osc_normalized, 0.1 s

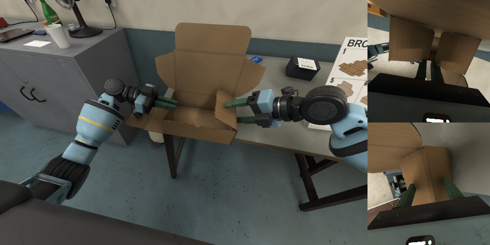R 568 -90 885, 34 72 -60, 0 -64 -77, 70. L 574 124 876, 0 -99 -17, 100 0 0, 12. Base. Head 11 49. Camera 218 14 1211, 64 13 -76, 20 -98 0

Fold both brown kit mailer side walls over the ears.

[0.003, 0.027, -0.022, -0.198, 0.000, 0.002, -0.20, 0.000, 0.000, 0.000, 0.000, 0.000, 0.000, 0.76, 0.000, 0.000, 0.000, 0.000, 0.000]
